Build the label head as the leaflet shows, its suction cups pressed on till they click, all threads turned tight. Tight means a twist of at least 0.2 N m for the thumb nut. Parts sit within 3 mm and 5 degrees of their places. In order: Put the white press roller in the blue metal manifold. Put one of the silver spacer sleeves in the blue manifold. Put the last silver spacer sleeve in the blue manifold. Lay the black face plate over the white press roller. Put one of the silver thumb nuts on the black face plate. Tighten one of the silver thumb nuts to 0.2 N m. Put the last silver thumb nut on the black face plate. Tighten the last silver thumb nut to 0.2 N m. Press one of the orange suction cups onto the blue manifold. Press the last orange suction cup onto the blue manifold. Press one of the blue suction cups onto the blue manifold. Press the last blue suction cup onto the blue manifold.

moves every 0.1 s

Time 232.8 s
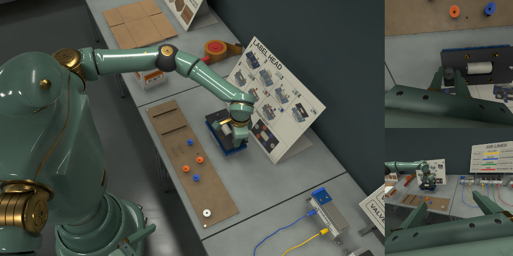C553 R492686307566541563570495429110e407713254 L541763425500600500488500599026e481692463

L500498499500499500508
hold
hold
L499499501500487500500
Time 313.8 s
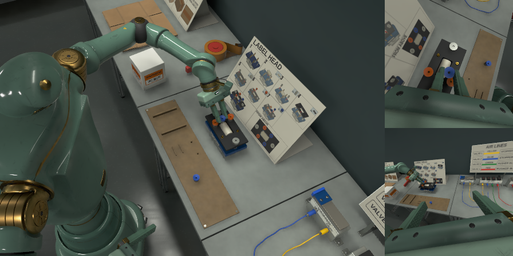C553 R492686307566541563570495429110e407713254 L532752443532584456420499441022e453700509

L535512505
L522511502
L510507501
L503503501
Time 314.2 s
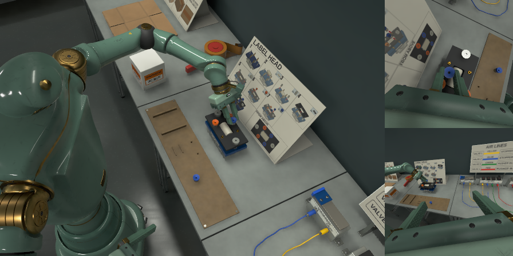C553 R492686307566541563570495429110e407713254 L540756443533584456420500439022e459703503

hold
hold
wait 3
L503500494
L508501489
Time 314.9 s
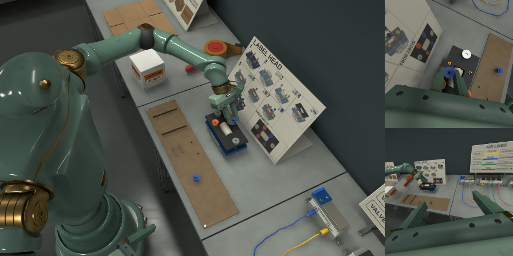C553 R492686307566541563570495429110e407713254 L541756443533584456420500439022e460703503

L511501486
L510502487
L506503491
L503505496
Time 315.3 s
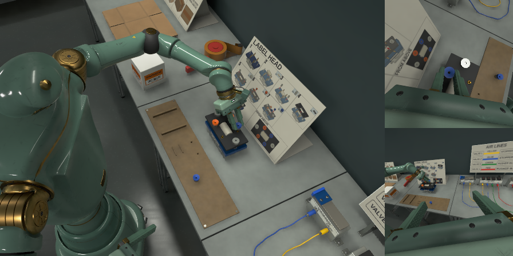C553 R492686307566541563570495429110e407713254 L545758437533584456420500439022e464704498

L501506499
L500506500
L499506500
L500507500
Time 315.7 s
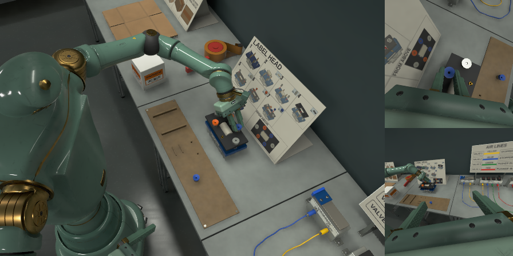C553 R491686307566541563570495429110e407713254 L545760437533584456420500439022e464705497

L500506499
hold
hold
L500504500
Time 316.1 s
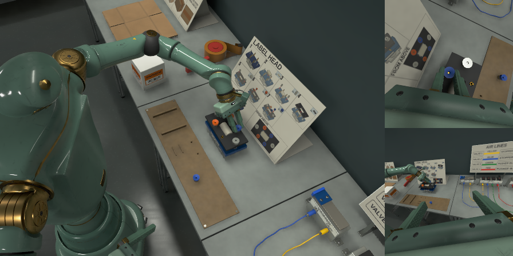C553 R491686307566541563570495429110e407713254 L545761437534584456421500439022e464705497

L500507500
L500509500
L500511500
hold
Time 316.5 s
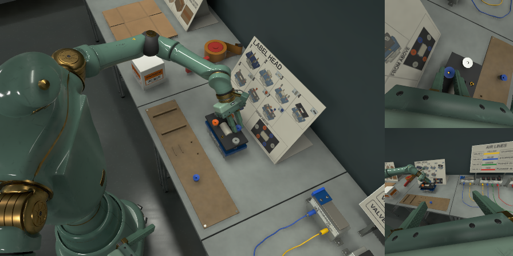C553 R491686307566541563570495429110e407713254 L545761437534583456420500439022e464706497

hold
L500507500
L500503500
L500500499
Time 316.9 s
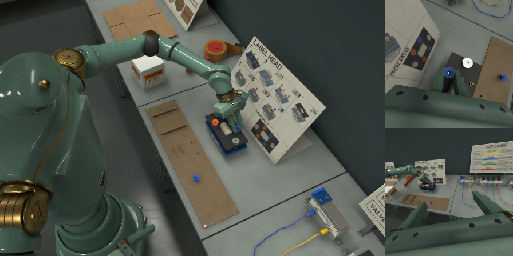C553 R491686307566541563570495429110e407713254 L545761437534583456420500439022e464706497

L500497499
L500496499
hold
hold
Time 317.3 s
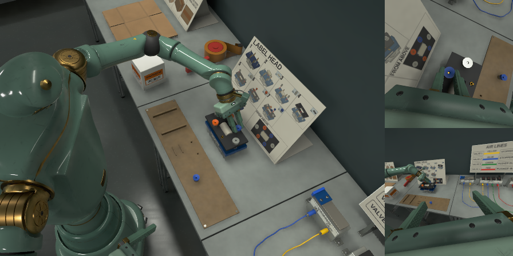C553 R492686307566541563570495429110e407713254 L545761437533584457421500439022e464705497

L500496499500500500520
hold
hold
hold
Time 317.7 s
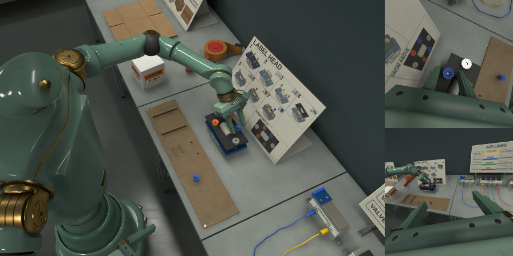C553 R492686307566541563570495429110e407713254 L545760437533584457420500439042e464705497

hold
hold
hold
L498490499500501500500
L495481497500502500500
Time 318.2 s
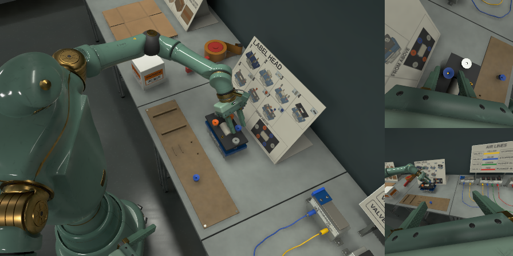C553 R492686307566541563570495429110e407713254 L545759437533584456420500440042e464704497

L483480486499505499500
L469488473499508500500
L461498466499510500500
L460507464500510500500
